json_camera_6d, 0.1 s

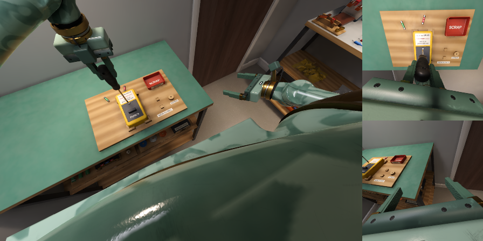R 229 -161 529, -68 -36 64, 65 -70 29, 110. L -241 -152 394, 0 41 91, 96 -24 11, 31. Camera 536, 0 -41 -91
{"right": {"position": [0.229, -0.161, 0.529], "rotation": [-0.348, -0.613, -0.709, 0.646, -0.705, 0.292], "gripper": 0.110}, "left": {"position": [-0.241, -0.152, 0.394], "rotation": [-0.266, -0.879, 0.395, 0.964, -0.241, 0.113], "gripper": 0.031}}

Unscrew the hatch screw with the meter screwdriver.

{"right": {"position": [0.229, -0.161, 0.529], "rotation": [-0.347, -0.614, -0.709, 0.648, -0.704, 0.292], "gripper": 0.110}, "left": {"position": [-0.241, -0.151, 0.396], "rotation": [-0.269, -0.878, 0.395, 0.963, -0.244, 0.114], "gripper": 0.023}}
